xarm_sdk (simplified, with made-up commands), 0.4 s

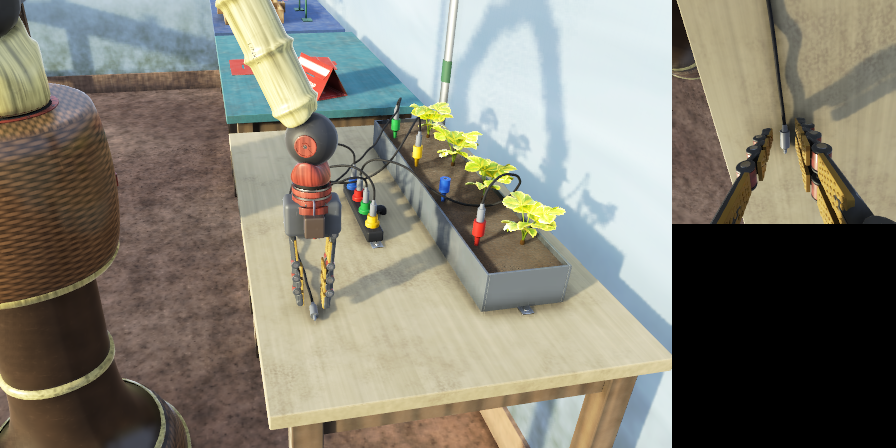R 394 -522 37, -4 -8 -100, 91 -42 -1, 30. Base. Camera -43 -1260 670, 47 72 -50, 84 -54 2
arm.set_servo_cartesian([394.1, -522.0, 36.7, -179.7, 5.0, 64.9])
arm.set_gripper_position(196)
base.move(0.0, 0.0, 0.0)

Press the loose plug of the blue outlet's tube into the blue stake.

arm.set_servo_cartesian([395.2, -522.3, 26.8, -179.6, 5.1, 63.5])
arm.set_gripper_position(144)
